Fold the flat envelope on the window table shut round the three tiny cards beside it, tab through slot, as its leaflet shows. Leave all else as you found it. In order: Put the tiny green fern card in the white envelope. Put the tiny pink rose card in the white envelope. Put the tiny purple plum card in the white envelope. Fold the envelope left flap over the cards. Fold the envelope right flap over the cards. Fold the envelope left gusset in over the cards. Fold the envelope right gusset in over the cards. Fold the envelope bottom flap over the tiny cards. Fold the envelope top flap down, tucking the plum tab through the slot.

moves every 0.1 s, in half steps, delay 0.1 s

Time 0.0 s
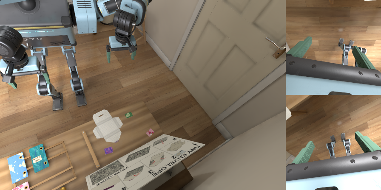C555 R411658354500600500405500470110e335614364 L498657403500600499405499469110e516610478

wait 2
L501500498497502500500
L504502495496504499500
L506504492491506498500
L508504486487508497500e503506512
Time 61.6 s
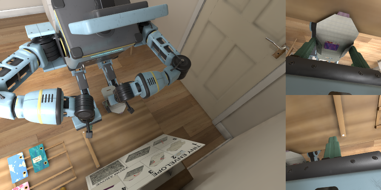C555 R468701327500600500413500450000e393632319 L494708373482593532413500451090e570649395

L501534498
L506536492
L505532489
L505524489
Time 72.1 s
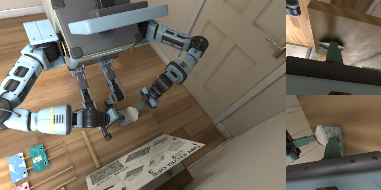C555 R506707344561571535439571465000e397652317 L529704360456586475550500413000e600646435

L505526503
L500520500
hold
hold
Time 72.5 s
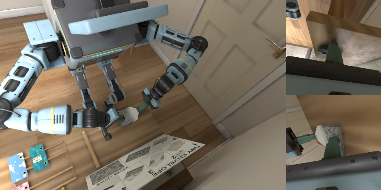C555 R506707344561571536439571465000e397652317 L531708361456586475550500413000e600648436

hold
L492500494
L481500490
L479494488496500507500
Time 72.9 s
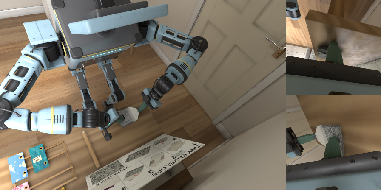C555 R506707344561571535439571465000e397652317 L528708360456586475550500413000e600648434

L483484489491498513500
L481480490494498513500
L474480485
L469484482
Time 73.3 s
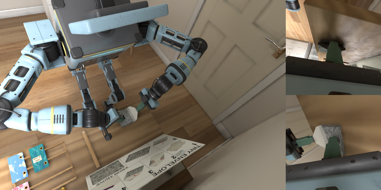C555 R506707344561571535439571465000e397652317 L523704357450582471551500414000e599649433

L464488478e485486464
L462494477e482488459
L461500476
L466502480
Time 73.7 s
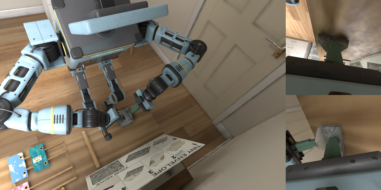C555 R506707344561571536439571465000e397652317 L515703352450582471551500414000e595647424

L472502484
L479504488
L484506492
R497504498 L493506496
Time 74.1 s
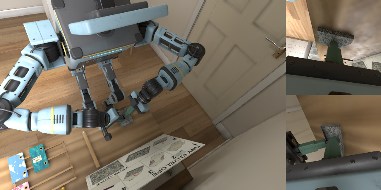C555 R506707344561571536439571465000e397652317 L511703350450582471551500414000e593647419

R495502497 L501506498
R493502496 L504506501
R492502497 L505506503
R492502497 L503504502
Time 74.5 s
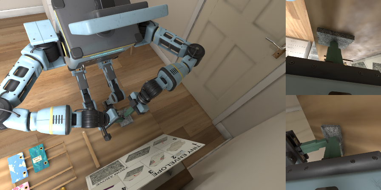C555 R505706344561570536439571465000e396652317 L511704350450582471551500414000e593648419

L502504501
R497502498
hold
hold
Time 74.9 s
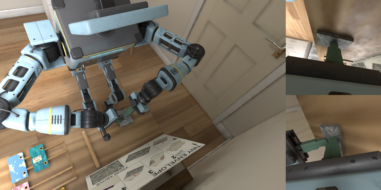C555 R505706344561571536439571465000e396652317 L511705350450582471551500414000e593648420

hold
hold
hold
hold
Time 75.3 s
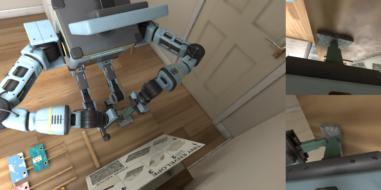C555 R505706344561571536439571465000e396652317 L511705350450582471551500414000e593648420

L502502501
L502504501
L502506501
L500506500
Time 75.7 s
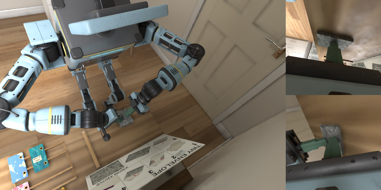C555 R505706344561571536439571465000e396652317 L511705350450582471551500414000e593648420

L500506500
L498508499
hold
L497506498
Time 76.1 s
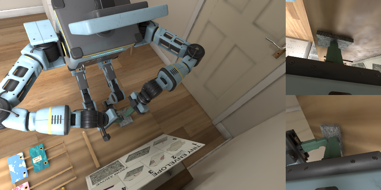C555 R505707344561571536439571465000e396652317 L511705350450582471551500414000e593649420

L498500499
L500492500
L511476505
L519466510
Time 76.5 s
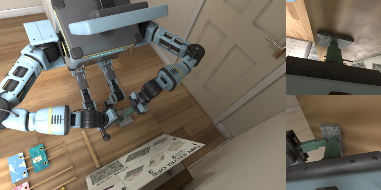C555 R505707343561571536439571465000e396652317 L512703350450582471551500414000e594647421

L515476510
L505490503
hold
hold
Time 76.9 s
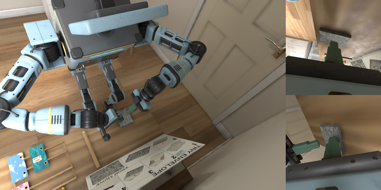C555 R505706343561571536439571465000e396652317 L514700352450582471551500414000e595646423

R498490499
R497478498e497482501
R497472498
R496474499
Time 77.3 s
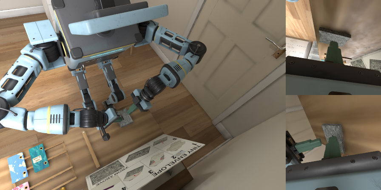C555 R504703343561571535439571465000e395649317 L514700352450582471551500414000e595646423

R497484498
hold
hold
hold
R482482491494500508540 L519484510502502494540
